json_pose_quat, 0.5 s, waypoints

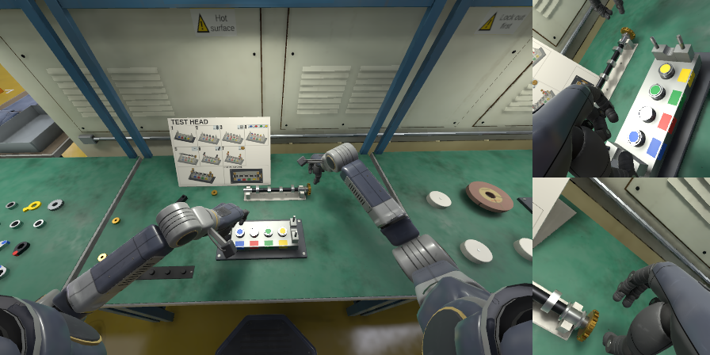R 625 -201 125, 0 0 -100, 100 2 0, 40, tips 15 19 124, 24 74 126, 6 74 125, -10 40 66, -21 39 60. L 383 89 149, 0 0 -100, -81 59 0, 24, tips 16 -20 106, 17 -75 107, 6 -43 75, -10 -40 66, -22 -39 59. Base. Camera 112 -2 711, 66 -1 -75, -2 -100 0
{"right": {"position": [0.625, -0.201, 0.125], "rotation": [0.002, -0.699, -0.716, -0.001], "gripper": 0.040, "thumb": [0.015, 0.019, 0.124], "index": [0.024, 0.074, 0.126], "middle": [0.006, 0.074, 0.125], "ring": [-0.010, 0.040, 0.066], "little": [-0.021, 0.039, 0.060]}, "left": {"position": [0.383, 0.089, 0.149], "rotation": [0.000, -0.453, 0.892, 0.001], "gripper": 0.024, "thumb": [0.016, -0.020, 0.106], "index": [0.017, -0.075, 0.107], "middle": [0.006, -0.043, 0.075], "ring": [-0.010, -0.040, 0.066], "little": [-0.022, -0.039, 0.059]}, "base": [0.000, 0.000, 0.000]}

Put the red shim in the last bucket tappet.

{"right": {"position": [0.624, -0.201, 0.124], "thumb": [0.015, 0.019, 0.125], "ring": [-0.010, 0.040, 0.065]}, "left": {"position": [0.348, 0.228, 0.119], "rotation": [-0.002, -0.269, 0.963, 0.001], "gripper": 0.023, "thumb": [0.017, -0.022, 0.106], "index": [0.017, -0.072, 0.107], "little": [-0.021, -0.039, 0.059]}}
